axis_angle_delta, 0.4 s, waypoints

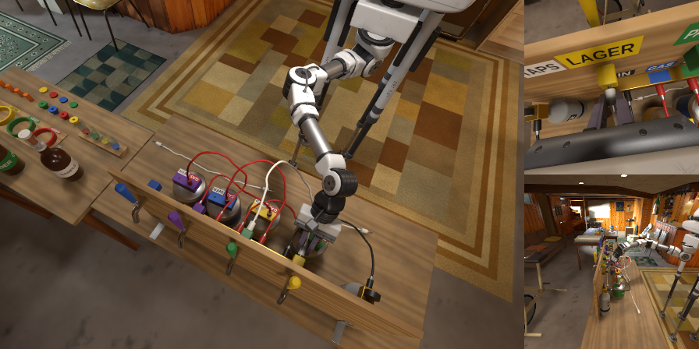R 976 71 356, 58 -1 -81, 1 -100 1, 16. Base. Camera 1187 5 1085, -44 -17 -88, -45 89 5

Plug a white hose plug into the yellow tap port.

position: 1.5 -0.1 -0.2; rotation: 0.06 -1.00 -0.06 1.9; gripper: 0.0
base: 0.0 0.0 0.0
